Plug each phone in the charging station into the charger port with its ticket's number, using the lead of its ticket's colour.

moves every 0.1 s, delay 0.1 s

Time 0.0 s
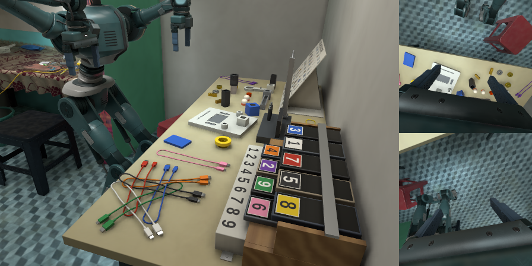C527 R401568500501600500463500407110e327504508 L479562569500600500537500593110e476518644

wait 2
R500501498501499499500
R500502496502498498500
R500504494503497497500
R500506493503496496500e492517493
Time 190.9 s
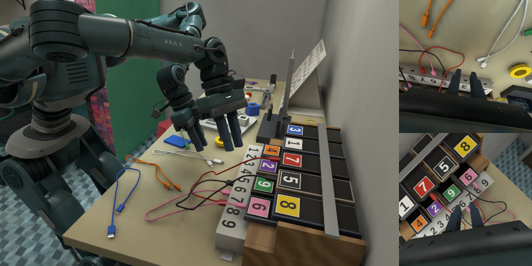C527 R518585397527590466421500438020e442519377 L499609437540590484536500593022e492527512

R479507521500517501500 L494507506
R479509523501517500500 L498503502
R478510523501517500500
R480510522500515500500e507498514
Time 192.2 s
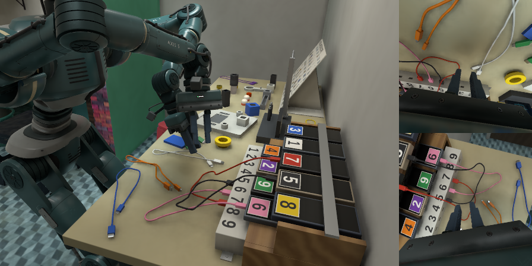C527 R501592415509591459402500480020e447517387 L496612441539591484538500593022e493528514

B518524500
B520525500
B517521500
B510513501
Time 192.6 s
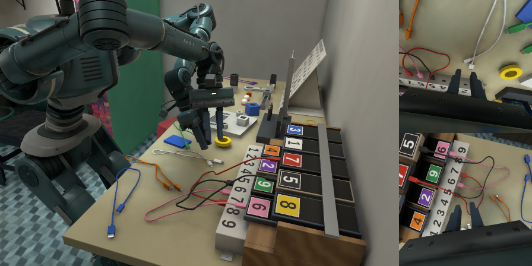C527 R511592421509591458402500480020e457517394 L505612447539591484538500593022e502528521

hold
hold
hold
hold
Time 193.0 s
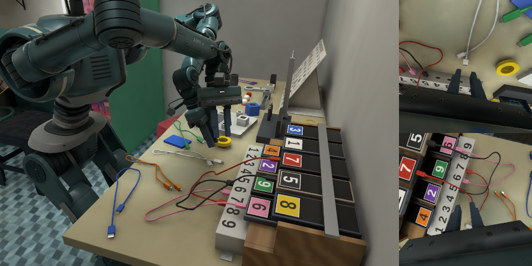C527 R514592424509591458402500480020e460517396 L509612450539591484538500593022e506528523

hold
hold
R503500490 L508508498501497502500
R505500481 L515516496502494504500
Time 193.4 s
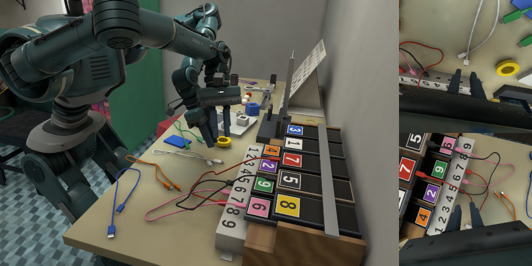C527 R514592423509591459402500479020e460517396 L509612449539591484538500593022e505528523

R506501479 L514524496502494505500
R505501483 L508527498501495504500
R502500490 L504523500
L502516500500499500500
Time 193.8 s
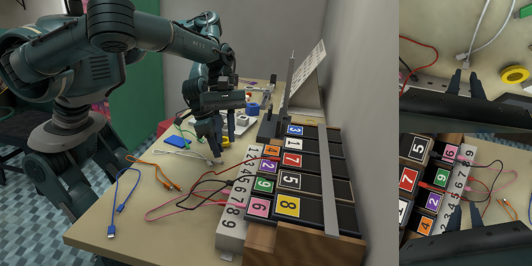C527 R516592416509591459402500480020e459518392 L514621448534593489530500595022e506535520

L500509500
L500506502
L500504507
L499502512
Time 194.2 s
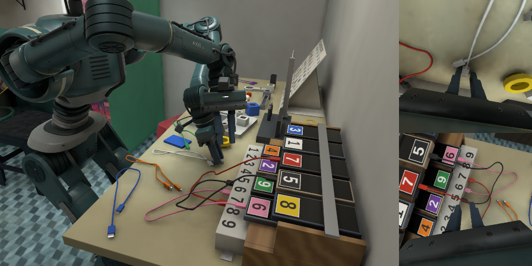C527 R516592415509591459402500479020e458518391 L514626448534593489529500596022e507538519

L496501510
L495502505
hold
hold
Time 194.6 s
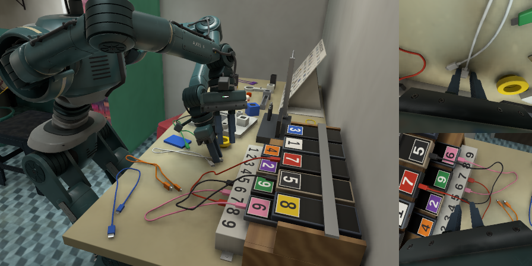C527 R516592415509591459402500479020e458518391 L513627452535593489529500596022e507538522

L498502501501500501478
hold
hold
hold
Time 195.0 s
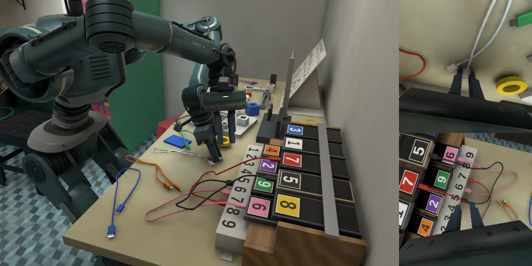C527 R516592415509591459402500479020e458518391 L513627452534593490529500596015e507538522

hold
hold
L499502500500500500510
L499502500500500500505
hold
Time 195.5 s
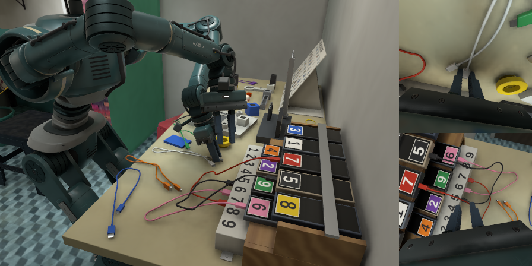C527 R516592415509591459402500479020e458518391 L513627452535593490529500596015e507538522

hold
L499501501
L498499501
L496499502
L496500501
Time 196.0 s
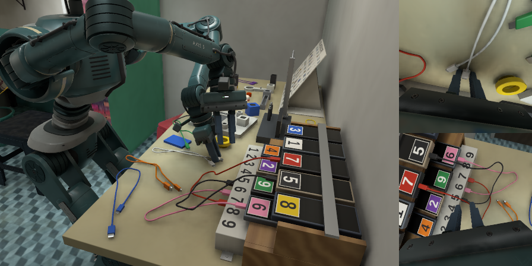C527 R516592415509591459402500479020e458518391 L512627452534593490529500596020e507538522

L497502500
L498502500
hold
hold
L499501500500500501480
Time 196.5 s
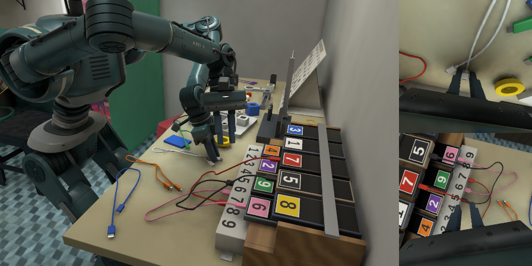C527 R516592415509591459402500479020e458518391 L512627452535593490529500596020e507538522

hold
hold
hold
hold
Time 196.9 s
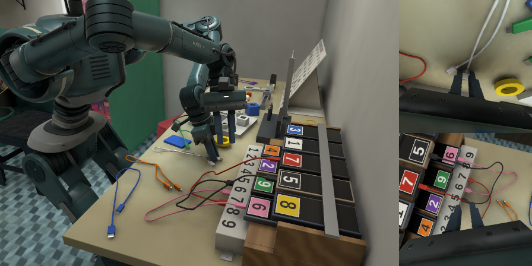C527 R516592415509591459402500479020e458518391 L511627452534593490529500596015e507538522

hold
L500496500
R501501502 L500491501
R501505509500501500500 L499482505500501500500
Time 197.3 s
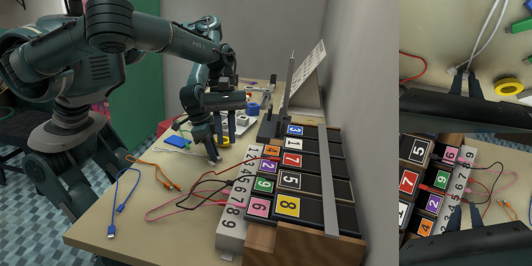C527 R516592415509591459402500479020e458518391 L511626453534594490529500596015e507537522

R502511517500503500500 L497476512500502500500
R503518526 L495474524500505500500
R503524533500501500500e517513527 L493476535500509500500
R500528536500499500500e516514527 L492480542500511500500e494480547
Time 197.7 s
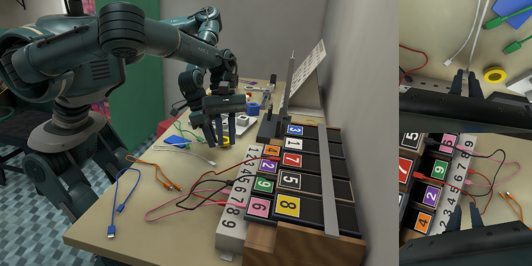C527 R517596421508591458402500482020e462522397 L510617458533594488532500595015e507531530

R495530536500497500500e513515524 L492485546500511500500e491484551
R488529534501493500500 L495491547501510500500
R483527533501491500500 L499495547501510500500
R481524531500493500500 L505498542500509500500e484512557
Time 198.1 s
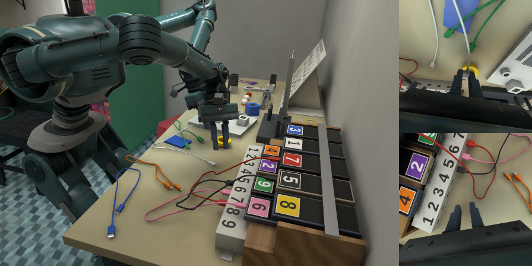C527 R515609437510591459403500477020e468528407 L507610478531593483547500588015e504524552

R482520527500495499500 L512502535500508501500e483521552
R488515518500498500500 L516506525501506500500e487522537
R495511508 L516506513501505500500e493514519
L510503505
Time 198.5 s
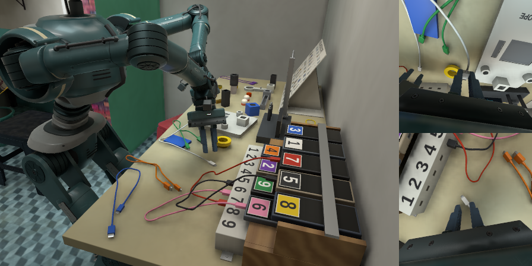C527 R508618448512590459404500471020e470532413 L512611493529593479559500581015e497531574

R500502500
hold
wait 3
L500500499
hold
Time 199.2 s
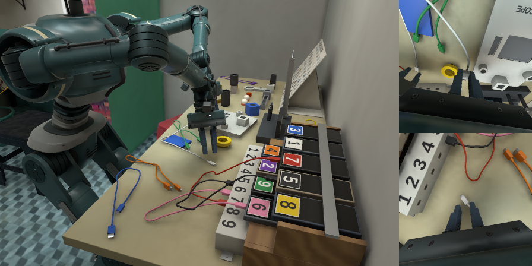C527 R508619449512591459404500471020e471533414 L513612494528594479560500580015e496532576

hold
hold
R500501499500496500500
R501502498500492500500
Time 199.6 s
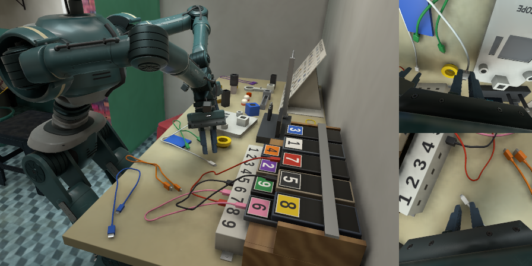C527 R508619449513591459405500470020e471533414 L513612494528594479560500580015e496532575

R501503496500488500500
R501503495500485500500
R501504495500484499500
R501505496500484499500e497495492
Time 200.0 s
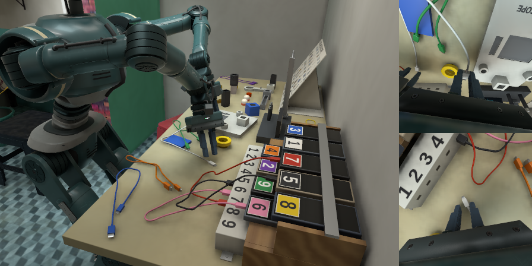C527 R509621447520590463412500452020e470532411 L513612494528594479560500580015e496532575

R501506496500484500500e497495493
R501506498500485500500
R501508498500491500500
R500509498
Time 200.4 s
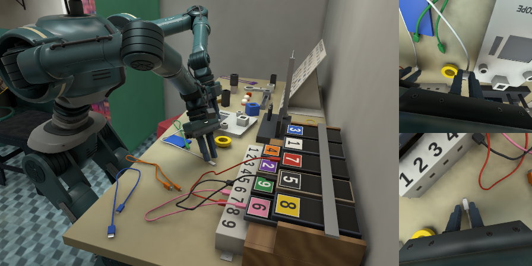C527 R509623445529590468425500434020e469531408 L513612494528594479560500580015e496532576

R500508499
R500506500
hold
hold
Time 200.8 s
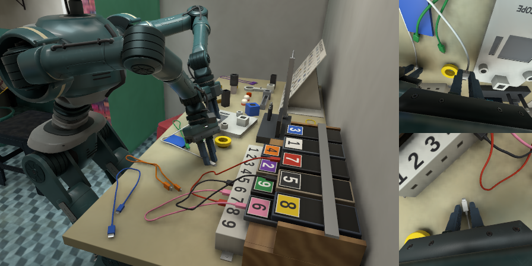C527 R509626445529590468426500433020e469533408 L513611494528594479560500580015e496532576

R500501500500500500480
hold
hold
hold
hold
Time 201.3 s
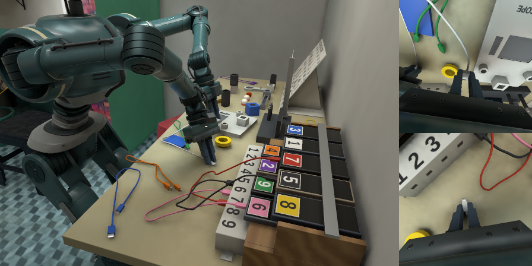C527 R509626445529590468426500433012e469533408 L513612494528594479560500580015e496532576

hold
R498495496 L500493499
R497487493 L500486498
R497477490500498500500 L499479496
R498472490500495500500 L498474495500498499500
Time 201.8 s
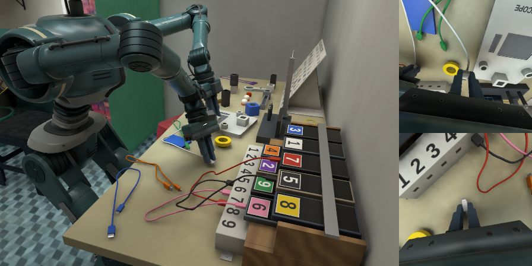C527 R508622443529590468426500433011e468531406 L513608493528594479560500580015e496531576

R500468490500492500500e487475484 L498471492500496499500
R502465490499489500500e485474484 L498470488499495499500
R505464491499488500500e484477483 L499472483499494499500
R508466491500488500500e484481483 L499475479499493499500
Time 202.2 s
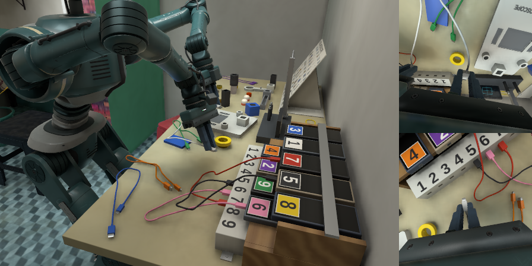C527 R508608439534590472436500423011e463521398 L512595489531593480555500584015e495525574

R513468490500488500500e485485485 L499482474499494499500
R517469490500488500500e486489486 L500490471499494499500
R522473490500488500500e490494489 L502500470499494498500
R527478490500488500500e494499491 L503509470499494498500
